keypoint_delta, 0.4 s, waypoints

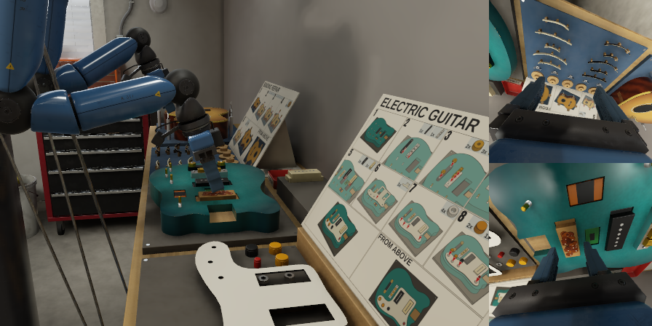R -63 298 863, 30 95 6, -19 0 98, 50. L -248 195 1315, 35 93 12, -33 0 94, 94. Base. Camera 1260, 0 28 96, 100 -1 0

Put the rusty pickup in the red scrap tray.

R500521500 B500500500
